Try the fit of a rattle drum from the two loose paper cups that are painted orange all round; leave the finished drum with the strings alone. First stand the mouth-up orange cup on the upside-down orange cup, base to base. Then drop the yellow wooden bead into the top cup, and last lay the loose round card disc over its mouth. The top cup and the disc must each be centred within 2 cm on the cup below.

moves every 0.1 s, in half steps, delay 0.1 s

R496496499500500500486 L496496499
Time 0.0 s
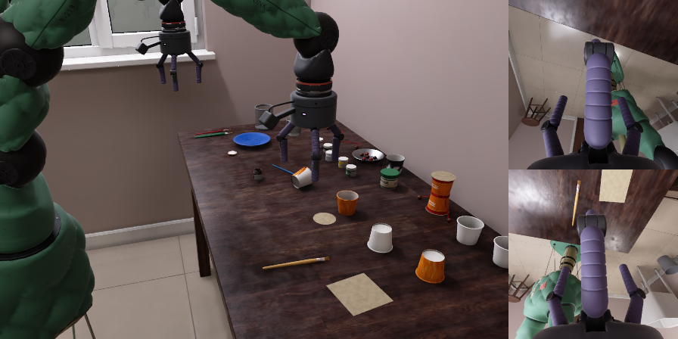C524 R525581435500600500586500449102e450485404 L447565540500600500586500449102e367495503

R501500506500502498500
R505508517501504494500
R516522542503506486500
R525538567506510481500
R535552587508514473500
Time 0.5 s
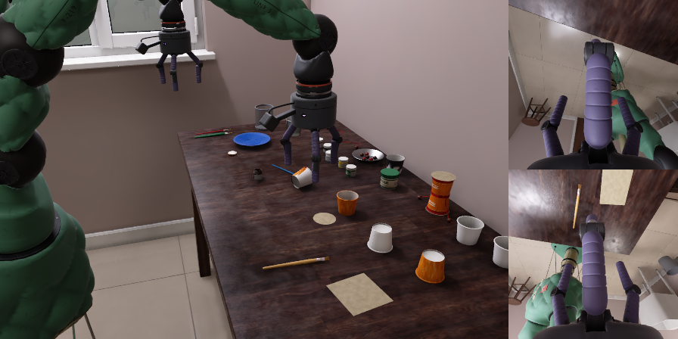C524 R526582436502600500585499448090e451485405 L447565540500600500586500449102e367495503

R541558598509518469500
R543562605509518467500
R544562609511518468500
R544562609511518468500
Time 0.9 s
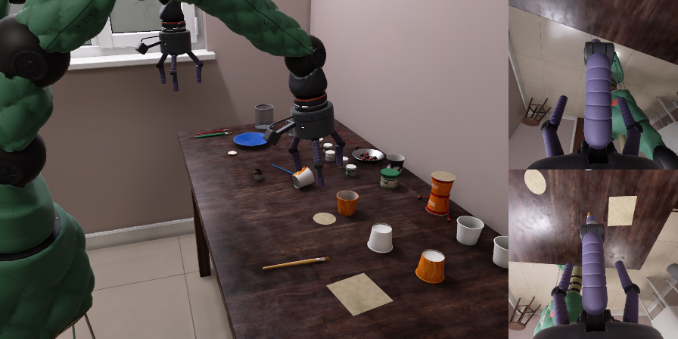C524 R533592452518598503579488440088e455489411 L447565540500600500586500449102e367495503

R544562609511518466500
R544560609511518466500
R544562609511518466500
R544562609511518466500
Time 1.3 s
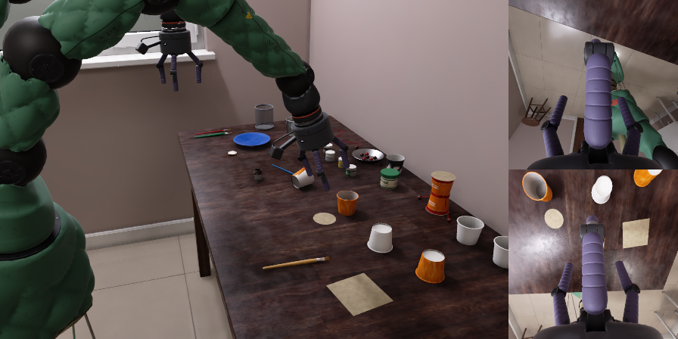C524 R539602468533594506571479433088e461497421 L447565540500600500586500449102e367495503

R544562609509518465500
R544560609509518465500
R544560609509518467500
R543560607510516470500
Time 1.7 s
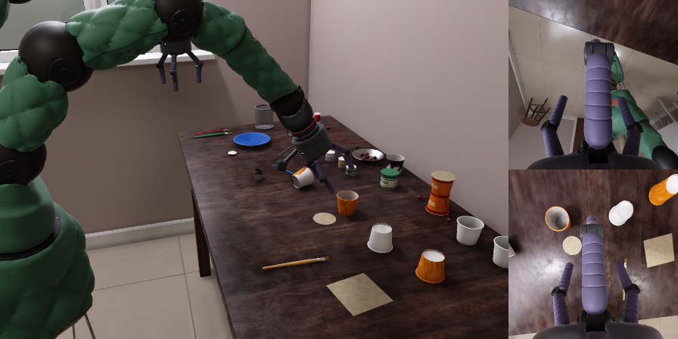C524 R548614488552585506557470424088e465510434 L447565540500600500586500449102e367495503

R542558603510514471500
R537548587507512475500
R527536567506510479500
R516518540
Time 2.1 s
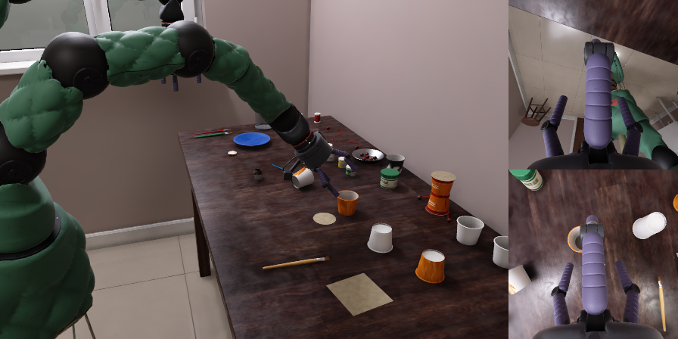C524 R555625505564576505546467418088e467528447 L447565540500600500586500449102e367495503

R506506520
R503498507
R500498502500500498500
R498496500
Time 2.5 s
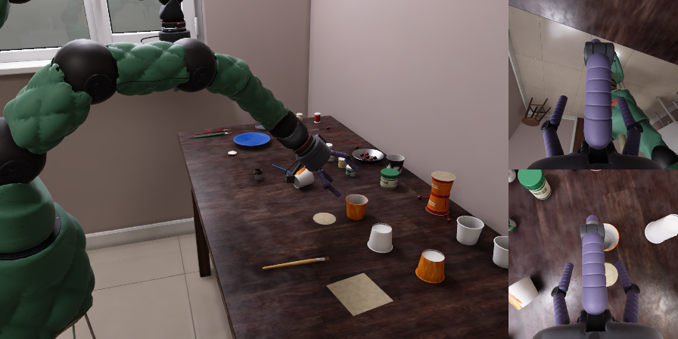C524 R557627510569573504541466416088e467534452 L447565540500600500586500449102e367495503

L498498500
R499494496
R506496489
R517496477
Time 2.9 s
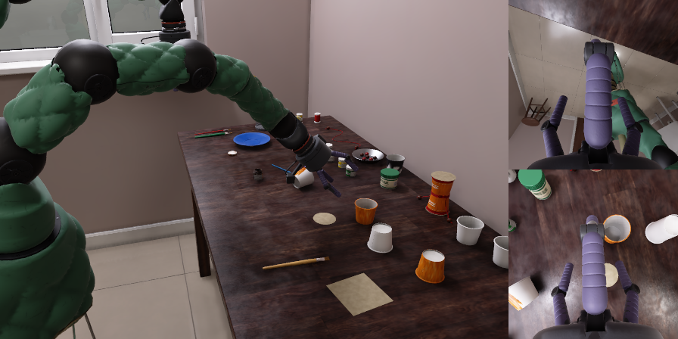C524 R557627510569572504541466416088e467534452 L447565540500600500586500449102e367495503

R533498458498502498500
R549502443
R555514442
R555526452
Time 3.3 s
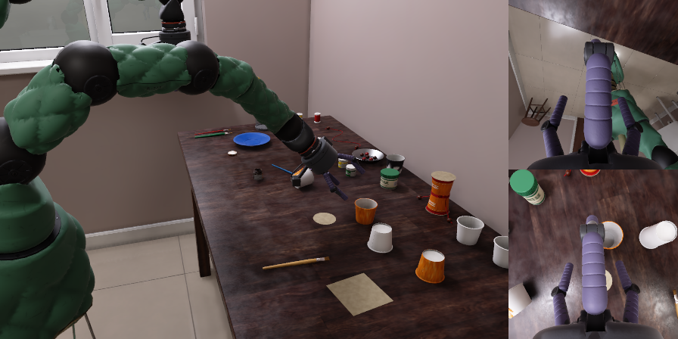C524 R562628505570572503541465416088e469535450 L447565540500600500586500449102e367495503

R549540471
R542550486
R533548497
R525540499
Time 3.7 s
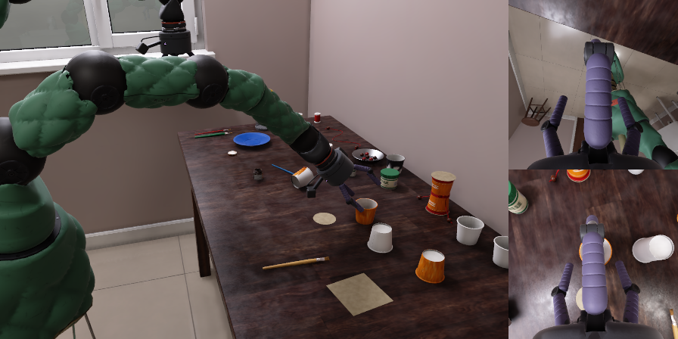C524 R571634499569572503540465416088e473542448 L447565540500600500586500449102e367495503

R516524499
R508512500
hold
hold
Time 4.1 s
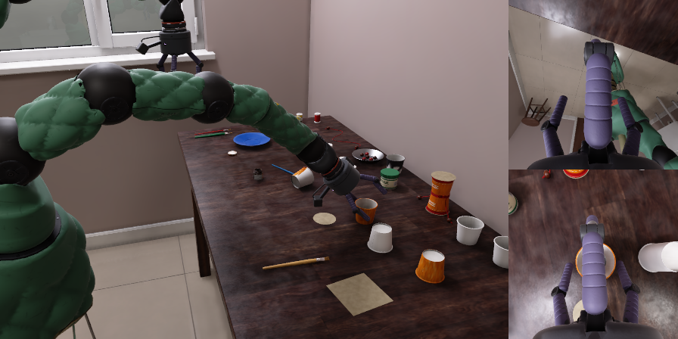C524 R575640499570572503540465416088e475550449 L447565540500600500586500449102e367495503

hold
R496496497500500500471
hold
hold
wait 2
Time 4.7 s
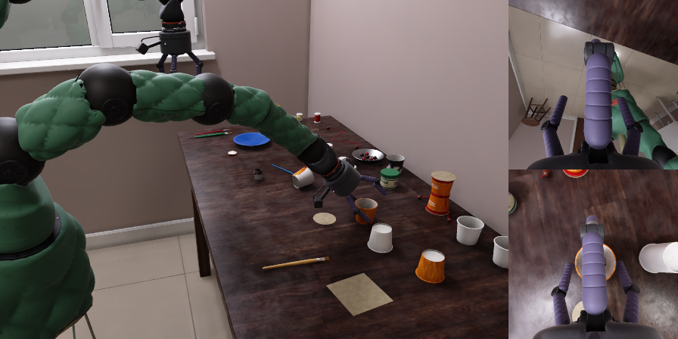C524 R575641499570572503540465416088e475550449 L447565540500600500586500449102e367495503

hold
hold
hold
R498496500500500498497
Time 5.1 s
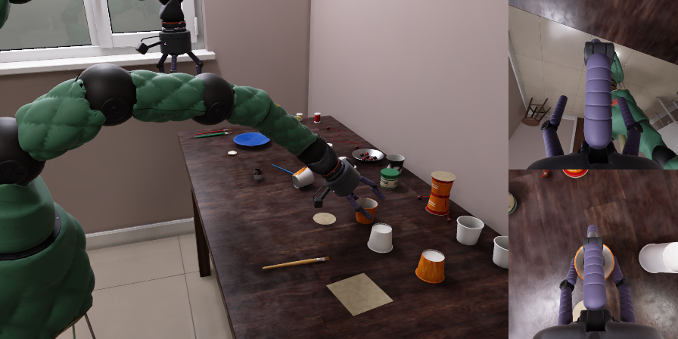C524 R575641499570572503540465416060e475550449 L447565540500600500586500449102e367495503

hold
hold
R496496499500500500500
hold
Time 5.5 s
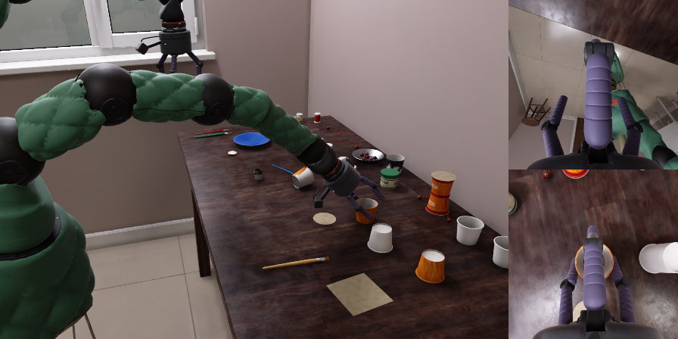C524 R575641499570571503540464416059e475550449 L447565540500600500586500449102e367495503

hold
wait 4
R496494499
R494492499
hold
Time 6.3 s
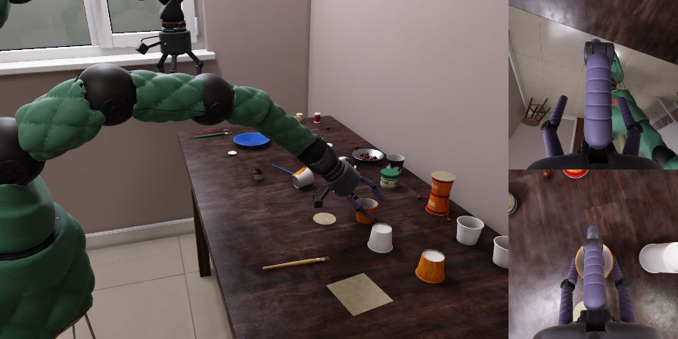C524 R575641499570572503540464416058e475550449 L447565540500600500586500449102e367495503

R495490497
hold
hold
R496496499
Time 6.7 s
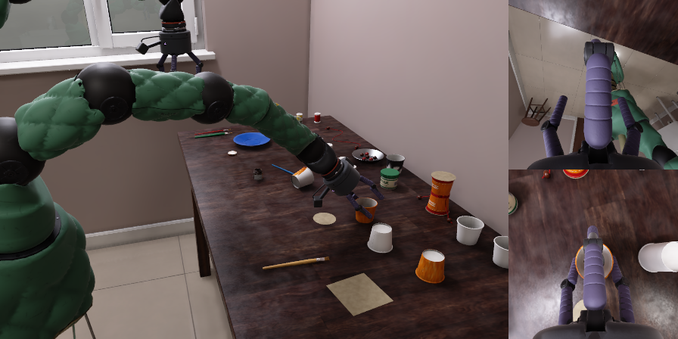C524 R575640499570572503540464416058e475549449 L447565540500600500586500449102e367495503

hold
R496490499
R499480496
R501462486
R506442473
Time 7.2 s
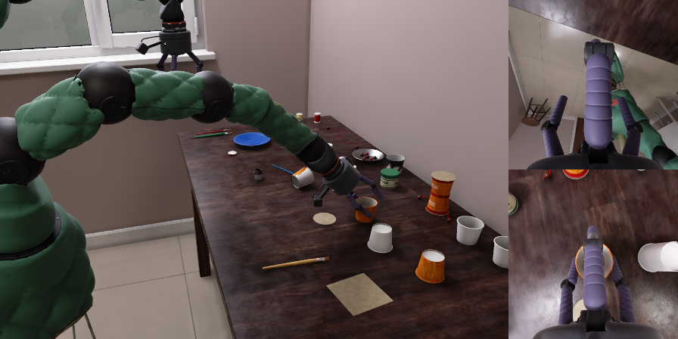C524 R575639499570572503540464416058e475549449 L447565540500600500586500449102e367495503

R514424452
R523414429
R531422409500502500500
R537436393500504500500
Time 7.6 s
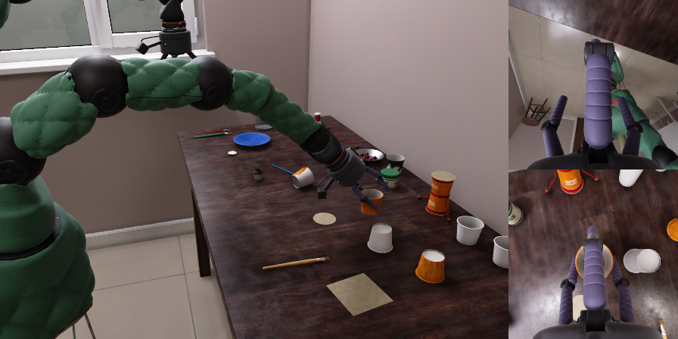C524 R577631494570571503540464416058e475540444 L447565540500600500586500449102e367495503

R541458382500506500500
R543476372500506500500
R546488369500508500500
R544496366500508500500
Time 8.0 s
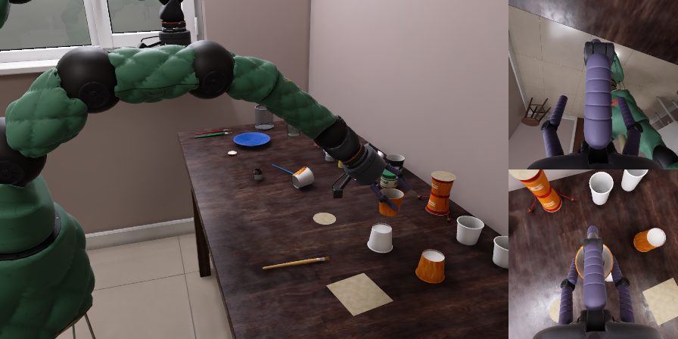C524 R584621475570571502538464415058e477533434 L447565540500600500586500449102e367495503

R546496371500508500500
R542498376500508500500
R535504393
R529508410
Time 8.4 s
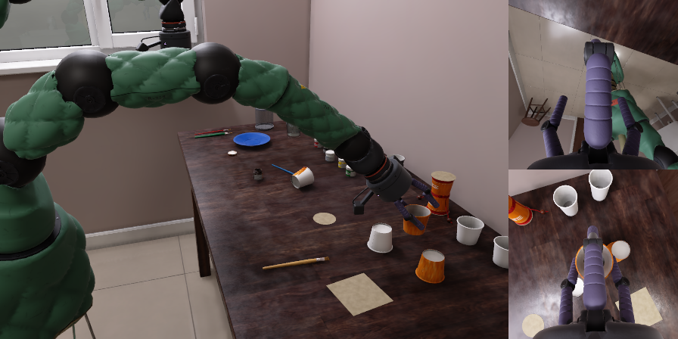C524 R592622454570572499535465413058e480533424 L447565540500600500586500449102e367495503

R520510433
R514506454
R506502473
hold
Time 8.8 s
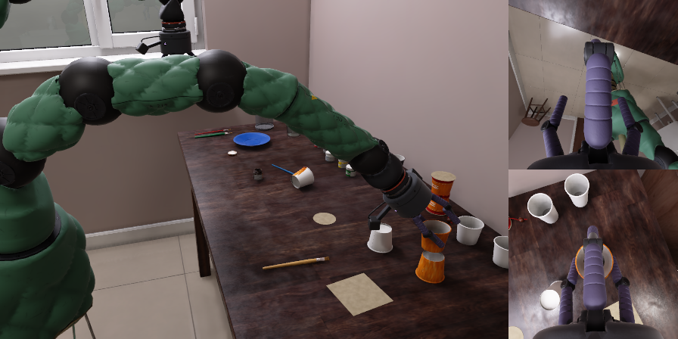C524 R597623441570572498533465413058e483535419 L447565540500600500586500449102e367495503

hold
hold
R496498499
R496500499
R496504501
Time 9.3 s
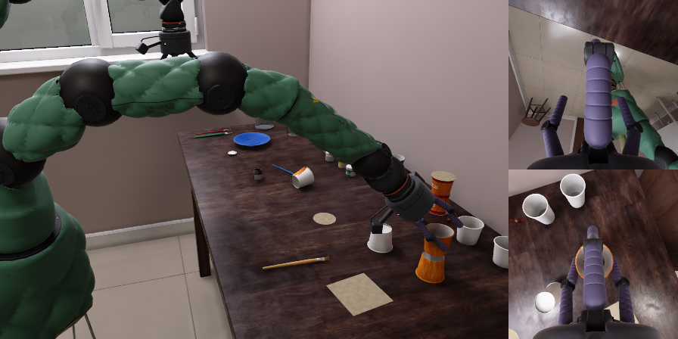C524 R598624439570572498533465413058e483535418 L447565540500600500586500449102e367495503

R494506501
R494508501
R494508499
R496506499
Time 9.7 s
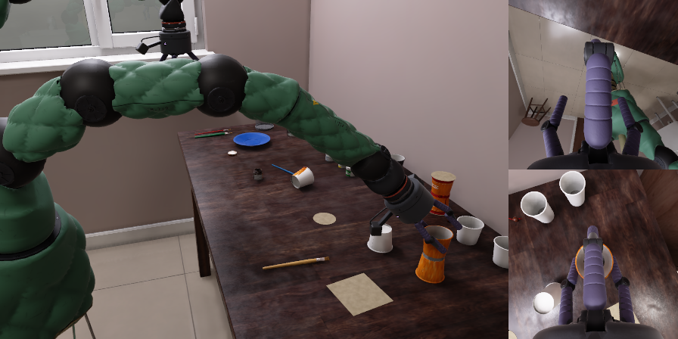C524 R597626440570572498533465413058e483536418 L447565540500600500586500449102e367495503

R496502499500500500530
hold
R496496499
hold
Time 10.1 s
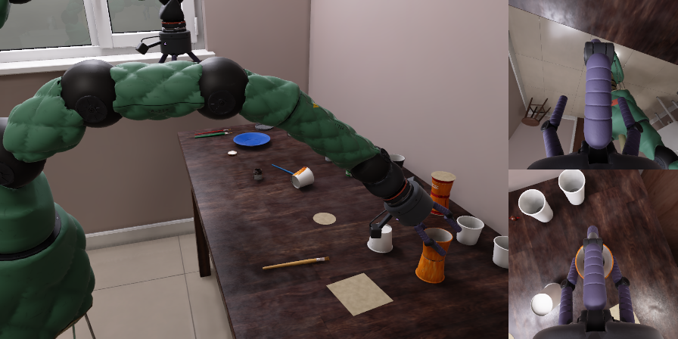C524 R598627440570572498533465413060e483537418 L447565540500600500586500449102e367495503

hold
hold
hold
hold
R490486500
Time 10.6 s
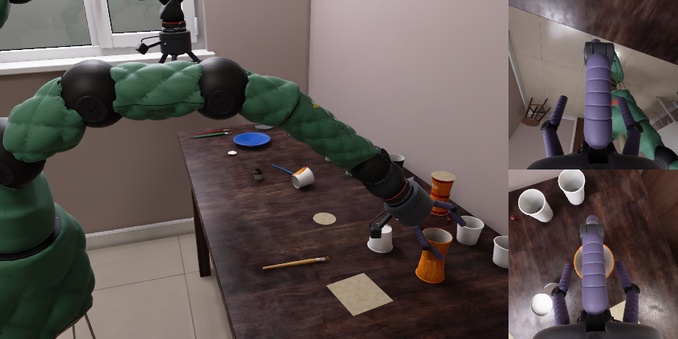C524 R597627440570572498533465413088e483537418 L447565540500600500586500449102e367495503

R482474500
R467452503
R453436509500498500460
R441436527498492502460
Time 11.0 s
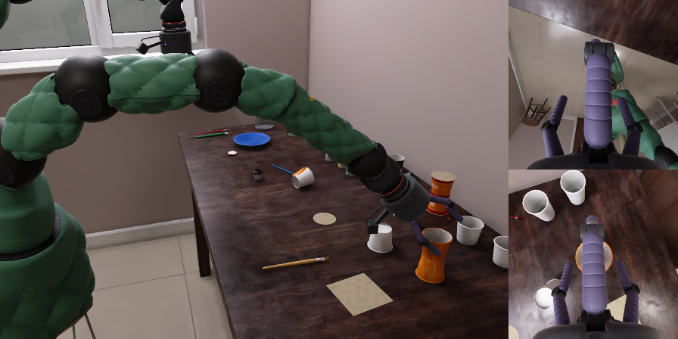C524 R595623440570572498533465413088e482534418 L447565540500600500586500449102e367495503

R434448550497484504460e471436504
R428470579497476505500e479444514
R425486603496468507460e483460523
R422496619494464509465e485470532
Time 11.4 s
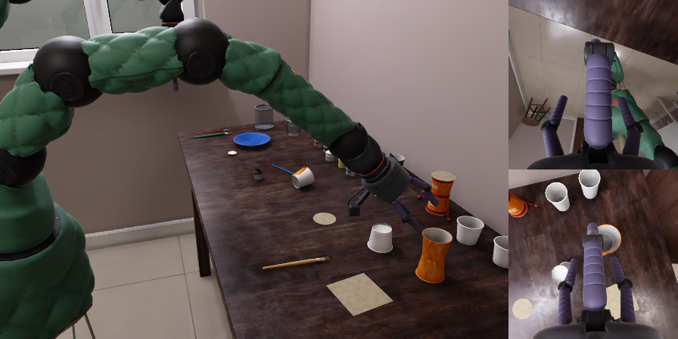C524 R584616448569573503542464417057e476523418 L447565540500600500586500449102e367495503

R419500624494460509500e487478534
R418500626494460509500e489474534
R419502624494460509500
R419502624494460509500
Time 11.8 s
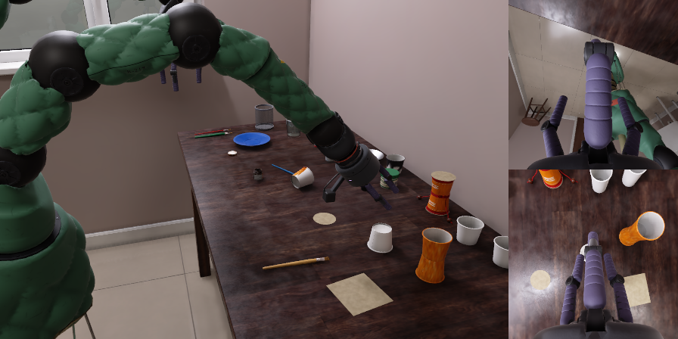C524 R572616468563576515561464429033e473517423 L447565540500600500586500449102e367495503

R419502624494460509500
R421500624496460507500
R419502624496460507500
R419502624496460507500
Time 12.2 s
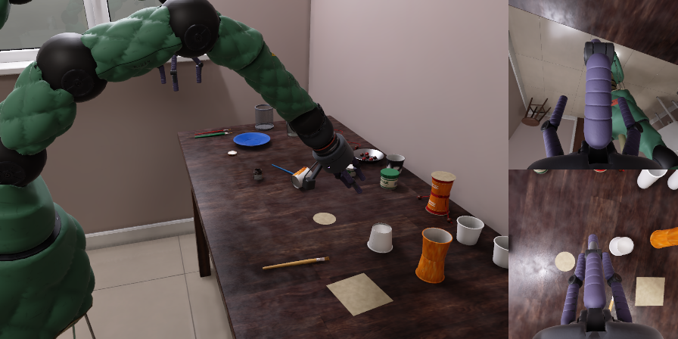C524 R559617489555580525576465446032e472514429 L447565540500600500586500449102e367495503

R419502624494460509500
R419504624494462509500
R419504624494464507500
R417506624496466507500
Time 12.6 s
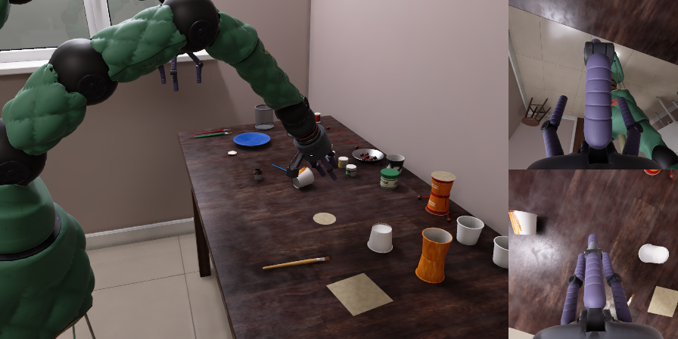C524 R546618509544583533588467465032e471513437 L447565540500600500586500449102e367495503

R419506624496466507500
R419506622496466507500
R419506622496466507500
R419506622496466507500
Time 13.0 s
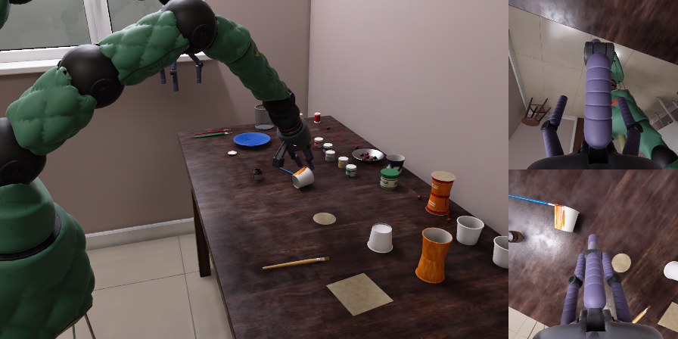C524 R533620529534586539594470484032e469516447 L447565540500600500586500449102e367495503

R419506624496468507500
R417506624496468507500
R419506622497468505500
R420508620497468505500
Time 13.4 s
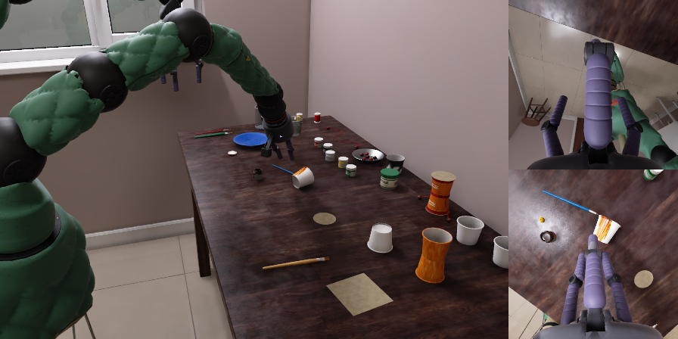C524 R520621550523588541597474502032e466521459 L447565540500600500586500449102e367495503

R422512617497468505500
R431526604497474505500
R438544589499482504500
R450562571500490502500
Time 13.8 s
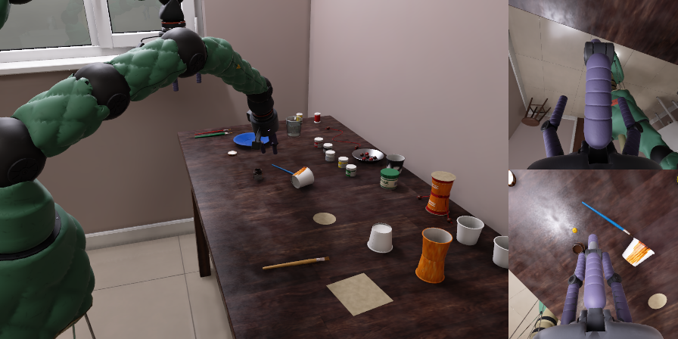C524 R508624568513590542596477519032e461531472 L447565540500600500586500449102e367495503

R459572557
R471564541
R480548528
R489524514
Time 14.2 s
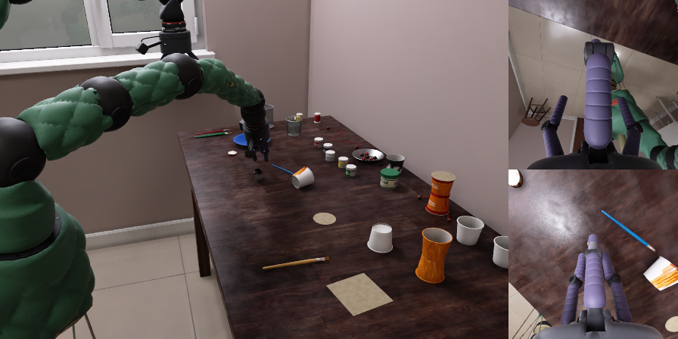C524 R503635577511590542595479522032e457545480 L447565540500600500586500449102e367495503

hold
hold
hold
R496504499
R498512502
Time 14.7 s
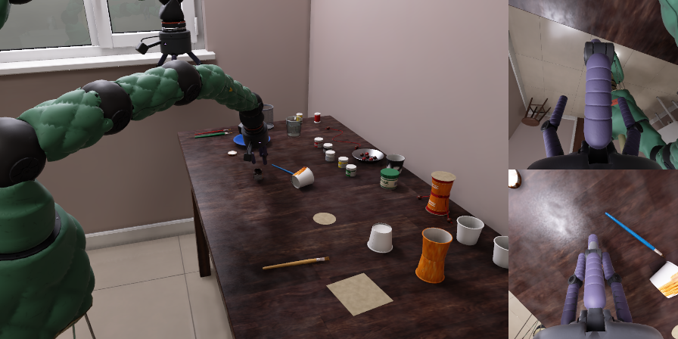C524 R501638579511590542595478521032e455549482 L447565540500600500586500449102e367495503

R497526504
R499534506
R497538505
R497534504
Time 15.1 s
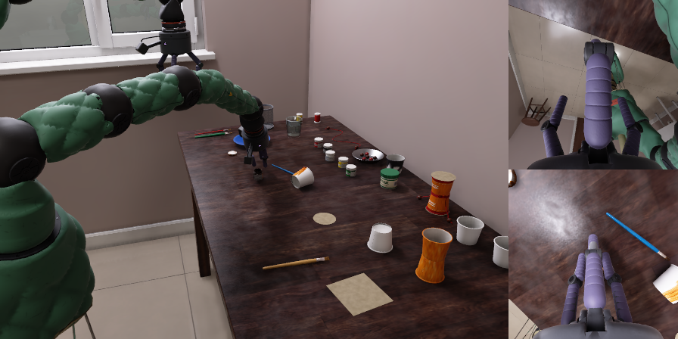C524 R501642580511590542595478522032e455553483 L447565540500600500586500449102e367495503

R498522502500498500500
R496512499
hold
hold
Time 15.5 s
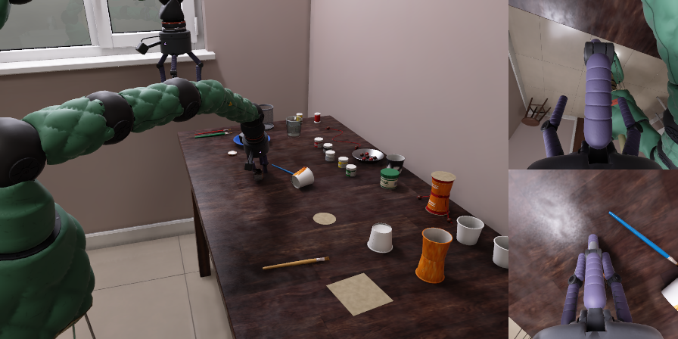C524 R502647581511590542595478522032e454560484 L447565540500600500586500449102e367495503

hold
R495500497500500500478
hold
hold
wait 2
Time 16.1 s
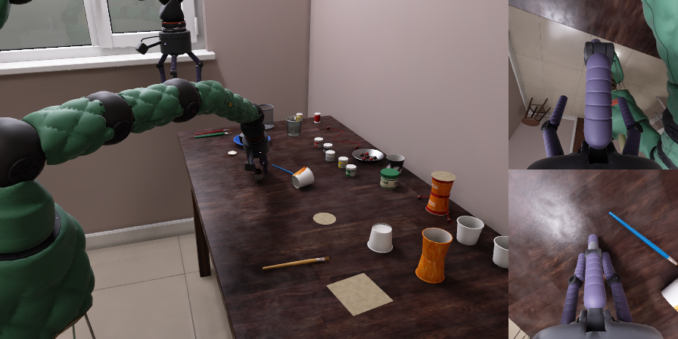C524 R502647580511590542595478522029e454560484 L447565540500600500586500449102e367495503

hold
R496496497
hold
R496496497500500500493
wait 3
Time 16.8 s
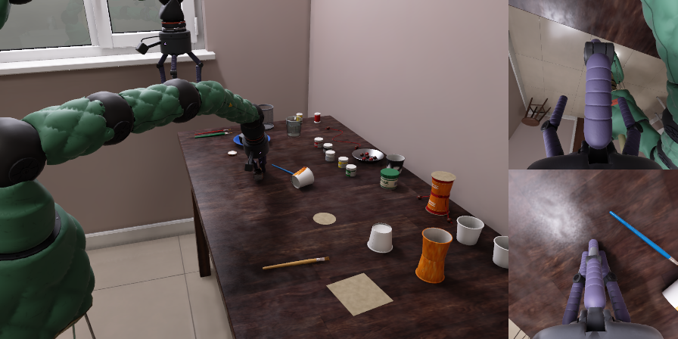C524 R502648580510590542595478522016e454560484 L447565540500600500586500449102e367495503

hold
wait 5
R497496495
hold
hold
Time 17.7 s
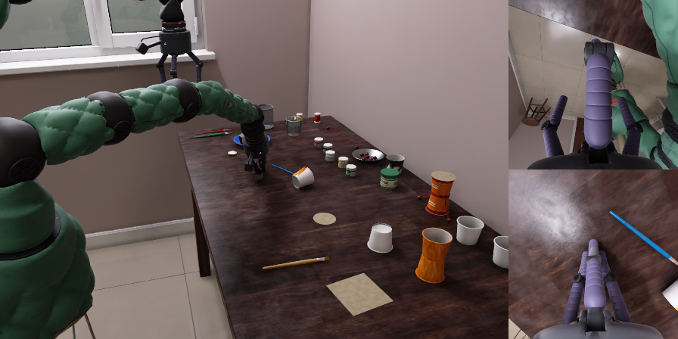C524 R502648580510590542595478522015e454560484 L447565540500600500586500449102e367495503

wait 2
R496486497
R495472495
R497450493500504500500
R499432487500506500500
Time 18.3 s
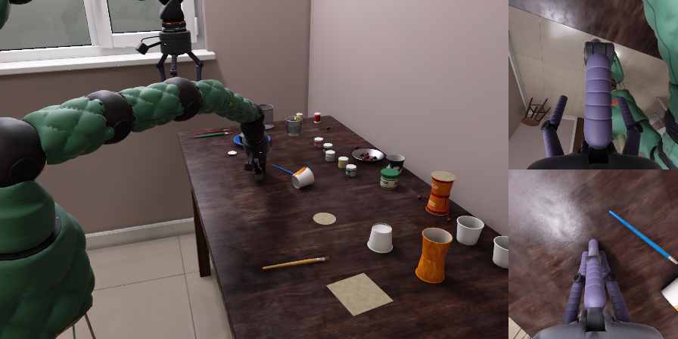C524 R502647580510590542595478522015e454558483 L447565540500600500586500449102e367495503

R506420479500516500500
R513416468500526502500
R519418457498536502500
R525422450497542504500
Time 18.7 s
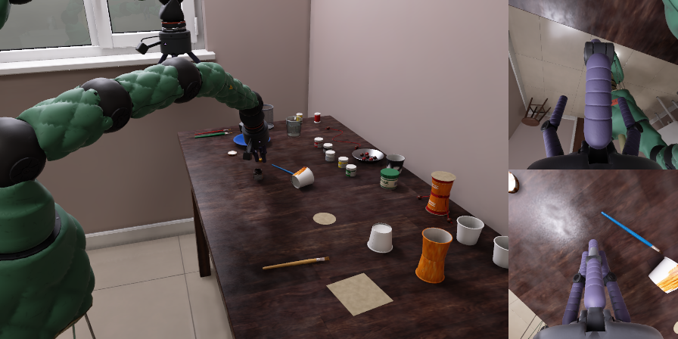C524 R502637578513590542596478517015e456546481 L447565540500600500586500449102e367495503

R530426445497544504500
R535434438497544504500
R545450422498540502500
R555466405498536502500
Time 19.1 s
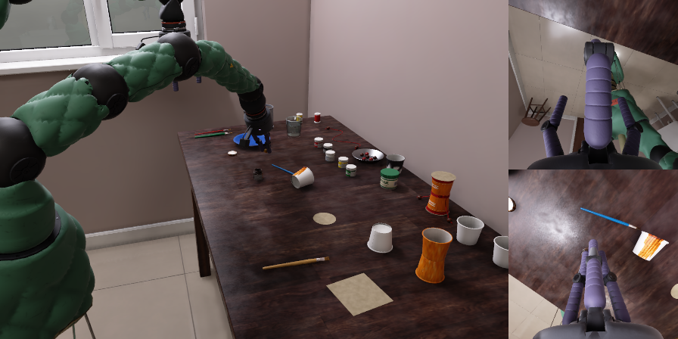C524 R508624569521591537598481492015e457533475 L447565540500600500586500449102e367495503

R564480391498530502500
R569486384498528502500
R572488380498526502500
R570490380498526502500
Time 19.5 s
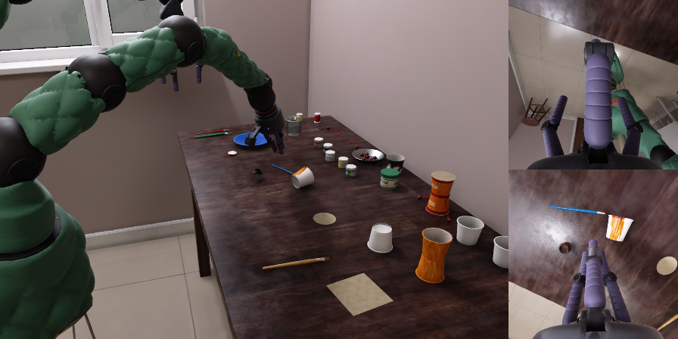C524 R518620553527591531595481474015e462524466 L447565540500600500586500449102e367495503

R570492380498524502500
R572492380498524502500
R573492378498526502500
R573490378498526500500
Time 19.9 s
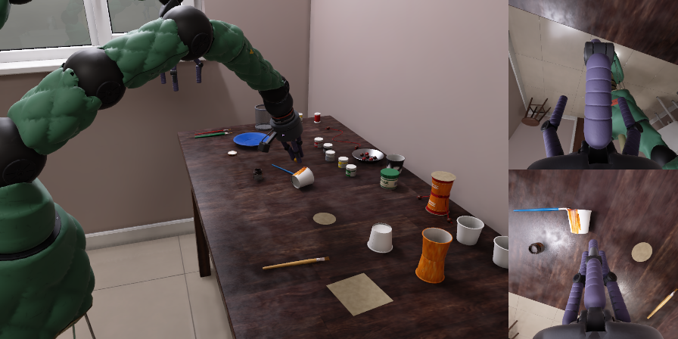C524 R530619534530592527590482461015e467520456 L447565540500600500586500449102e367495503

R570490380498526500500
R570490380498526502500
R572492380498526502500
R572492380498526502500
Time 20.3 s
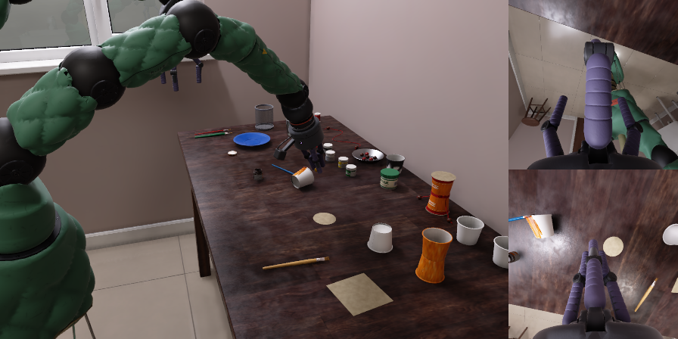C524 R543618514533592521584482448015e471517446 L447565540500600500586500449102e367495503

R572490380498524500500
R570490380498524500500
R572490380500526502500
R572490380500526502500
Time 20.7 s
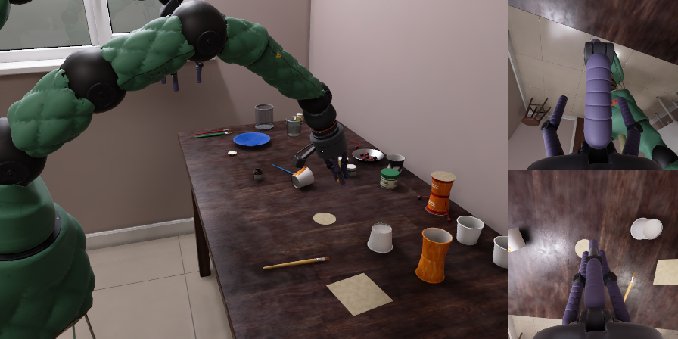C524 R555618495535592516576482437015e474517437 L447565540500600500586500449102e367495503

R572490380500526502500
R570492380498524500500
R570492380498526500500
R570492380498526500500
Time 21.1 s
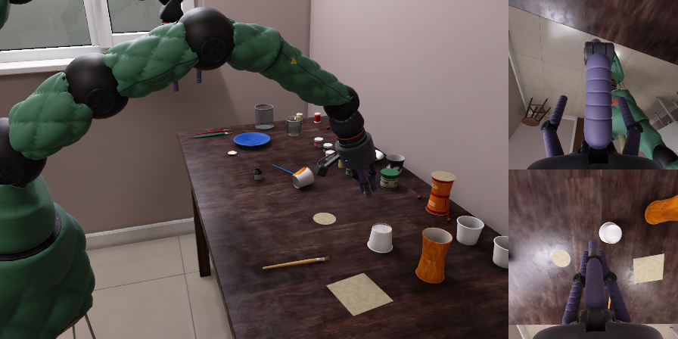C524 R568617475535593510566483427015e478520430 L447565540500600500586500449102e367495503

R573490378498526502500
R570492380498524502500
R566498391498522500500
R561504404498518500500
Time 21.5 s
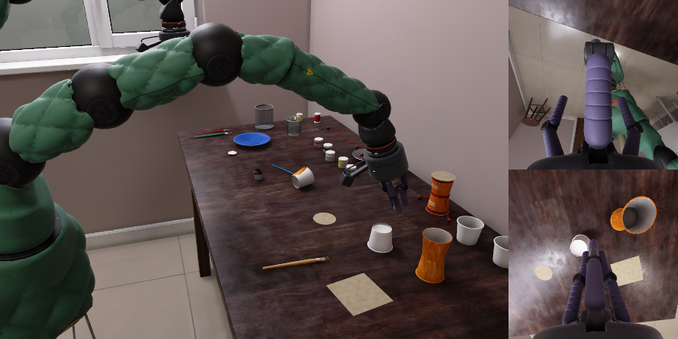C524 R580616456535593504555483418015e482526424 L447565540500600500586500449102e367495503

R554514426
R546520444
R534522462
R521516478500502498500
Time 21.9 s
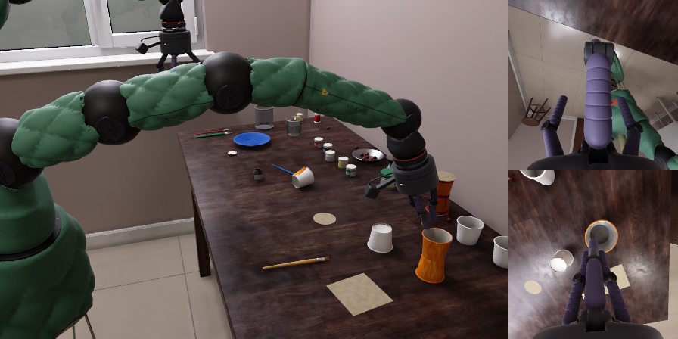C524 R590618442535594501549483414015e487537421 L447565540500600500586500449102e367495503

R509506488
R501500494
hold
hold
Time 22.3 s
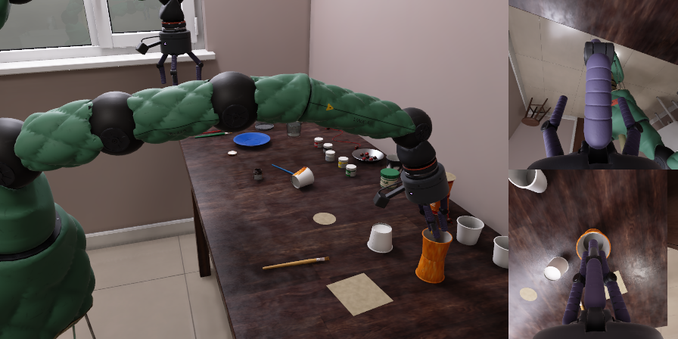C524 R594621440536593501548482414015e488544421 L447565540500600500586500449102e367495503

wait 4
R496494501
hold
hold
R494496501
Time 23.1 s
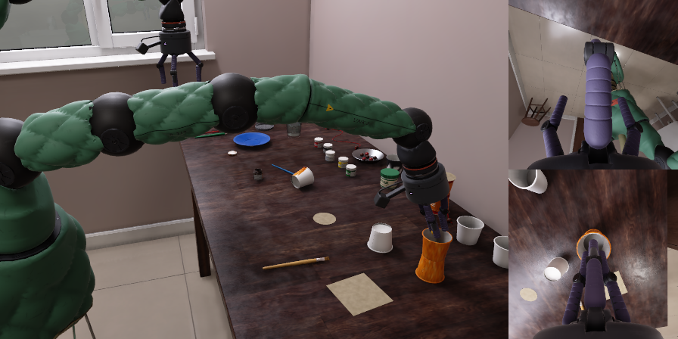C524 R594621440536593501548482414015e488544421 L447565540500600500586500449102e367495503

hold
hold
hold
R496494499500500500511
hold
